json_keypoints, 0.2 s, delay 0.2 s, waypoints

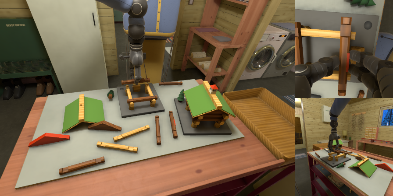R 584 -65 140, 0 -1 -100, -96 -28 0, 14, tips 0 -19 177, 15 18 178, -15 18 178. Base. Camera 1296 -6 617, -76 1 -65, -2 100 5
{"arm": {"points": [583.7, -64.3, 260.2, 599.9, -60.6, 140.2, 567.2, -70.3, 140.3], "thumb": [0.0, -18.5, 176.7], "index": [15.2, 17.9, 178.3], "middle": [-15.2, 18.3, 177.7]}, "base": [0.0, 0.0, 0.000]}

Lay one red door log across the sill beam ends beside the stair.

{"arm": {"points": [578.9, -53.9, 250.3, 588.7, -51.7, 130.3, 568.6, -57.4, 130.4], "thumb": [0.0, -9.2, 173.4], "index": [15.2, 9.1, 175.0], "middle": [-15.2, 10.6, 175.0]}, "base": [0.3, 0.6, 0.000]}
